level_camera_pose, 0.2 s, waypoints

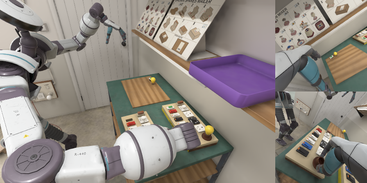R 107 647 450, 1 100 0, -33 0 94, 16, tips 21 33 153, 23 81 155, 9 56 78. L -184 315 1227, 0 100 0, -96 0 -29, 119, tips 22 14 152, 30 -130 154, 6 -130 154. Base. Camera 727, -1 55 83, 100 2 0
R527662362501600500467500594016t500500500i500500500m500500500 L454579557500600500404500471119t500500500i500500500m500500500 B500500500

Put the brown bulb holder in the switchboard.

R527662362501600501467500594000t502519495i503480494m500499501
